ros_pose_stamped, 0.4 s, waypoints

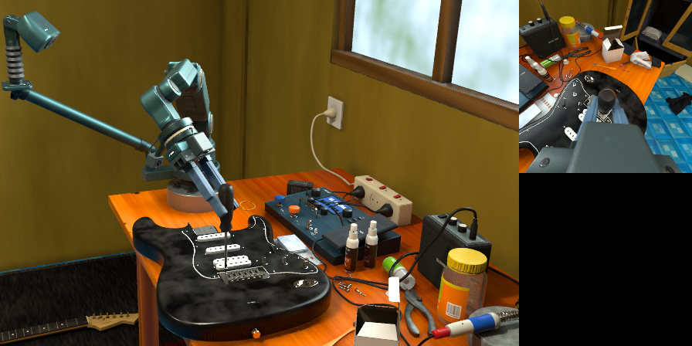R 457 -96 902, 59 37 -71, 53 -85 0, 23. Camera 1474 -485 1359, -86 38 -34, 40 92 3
pose: {position: {x: 0.4572, y: -0.0965, z: 0.9017}, orientation: {x: -0.890, y: -0.256, z: -0.363, w: 0.106}}
gripper: {position: 0.0228}

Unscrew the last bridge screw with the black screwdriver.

pose: {position: {x: 0.4578, y: -0.0960, z: 0.9063}, orientation: {x: -0.928, y: -0.041, z: -0.370, w: 0.017}}
gripper: {position: 0.0000}
